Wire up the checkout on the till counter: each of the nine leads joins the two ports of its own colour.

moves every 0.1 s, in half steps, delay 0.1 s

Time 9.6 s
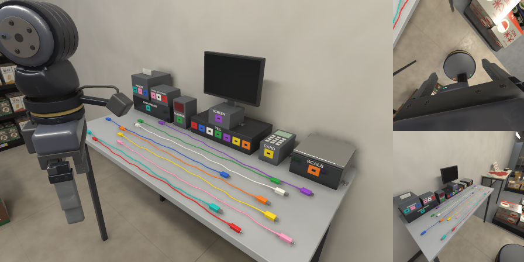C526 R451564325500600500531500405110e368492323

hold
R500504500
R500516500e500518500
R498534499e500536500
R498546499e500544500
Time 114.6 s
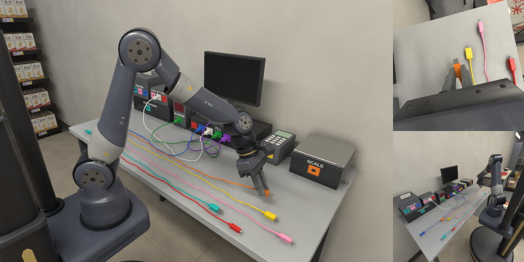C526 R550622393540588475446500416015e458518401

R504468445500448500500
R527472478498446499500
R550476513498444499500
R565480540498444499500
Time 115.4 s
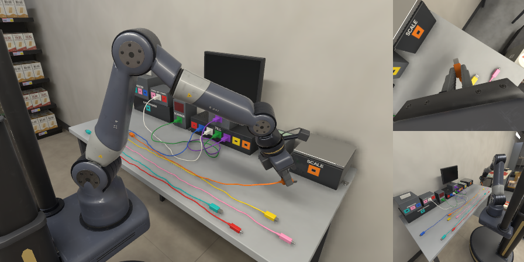C526 R570611397545589511525500403015e470524397

R584488574501448498500
R583490573501448498500
R571494562501454498500
R558496549501462498500
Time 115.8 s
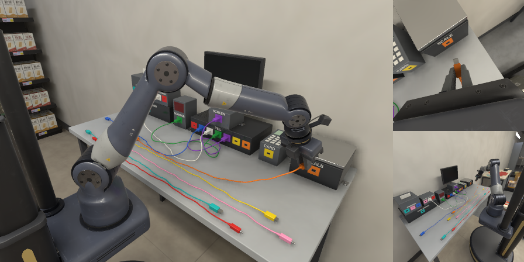C526 R587609411538589526557500418015e483533398

R540496530501476498500
R521498516500486497500
R507496508
hold
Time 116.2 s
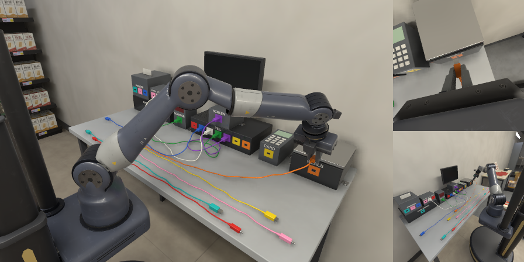C526 R596609419532588534573500431015e494543400

hold
R498498499
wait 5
R497518500502500501500
R499540502500498503500
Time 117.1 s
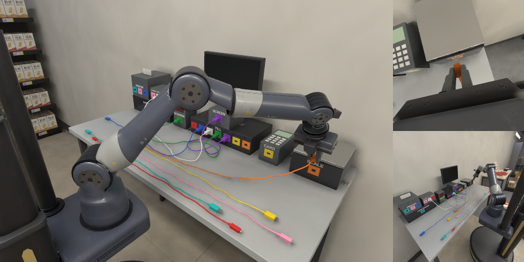C526 R596609419533588534573499431015e494543400

R499562502
R498570503
R499558504
R501538506500498500500
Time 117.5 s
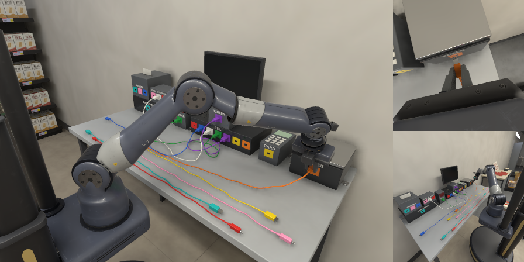C526 R596623420531589534573501432015e497548400

R506520509
R509506512
R509500512
R507498510
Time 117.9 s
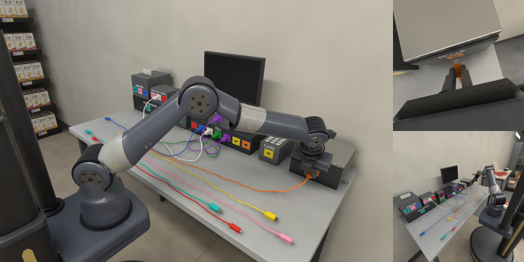C526 R598627422531589535574501433015e499550401

R509498512
R512498514
R515498517
R515498517
